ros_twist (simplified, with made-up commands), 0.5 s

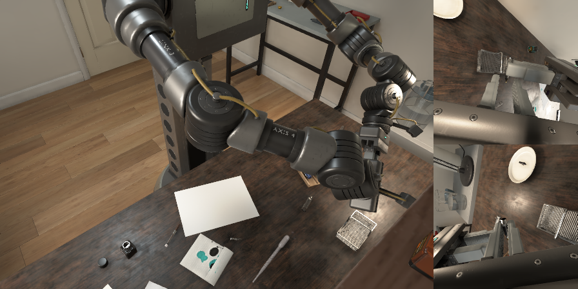R 675 13 126, 10 73 -67, 44 -64 -63, 9. L 645 30 126, 44 -64 -63, -12 -74 66, 24. Base. Camera 746 -559 707, -54 46 -71, 65 76 0

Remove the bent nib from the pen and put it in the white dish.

right_twist: {linear: {x: 0.003, y: 0.001, z: 0.000}, angular: {x: 0.01, y: 0.01, z: -0.01}}
right_gripper: {position: 0.000}
left_twist: {linear: {x: 0.000, y: -0.001, z: -0.002}, angular: {x: 0.00, y: 0.00, z: 0.00}}
left_gripper: {position: 0.023}
cmd_vel: {linear: {x: 0.000, y: 0.000}, angular: {z: 0.000}}
